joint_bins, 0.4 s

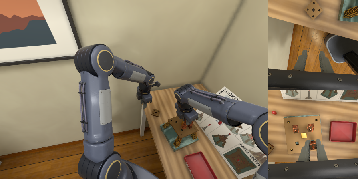R joints -33 51 5 84 -41 68 92, 482 15 213, 15 -27 -95, -55 -82 15, 14. L joints 8 30 2 100 -27 51 -22, 467 279 181, 0 0 -100, -54 -84 0, 30. Torso joints 584. Base. Camera 40 49 800, 58 41 -71, 58 -82 0

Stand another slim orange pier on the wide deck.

128 132 127 129 127 124 130 0 128 128 128 128 128 128 128 69 128 128 128 128
